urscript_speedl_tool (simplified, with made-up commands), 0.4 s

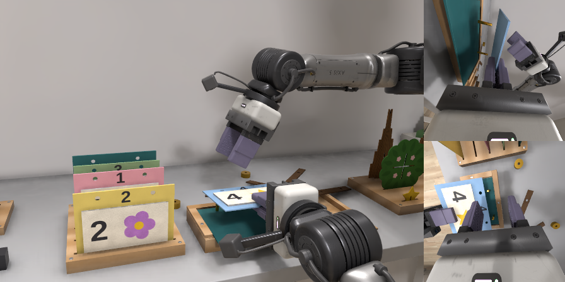R 47 213 647, -43 89 -17, -34 2 94, 50. L 95 255 538, -34 13 93, -4 -99 13, 4. Base. Camera 343, 1 28 96, 100 -4 0

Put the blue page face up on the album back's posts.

right: speedl(in_tool([-0.001, -0.001, 0.001, -0.01, 0.01, 0.00]), a=5)
right: rq_move(120)
left: speedl(in_tool([0.001, -0.003, 0.001, 0.00, 0.00, 0.00]), a=5)
left: rq_move(255)
set_base([0.000, 0.000, 0.000])
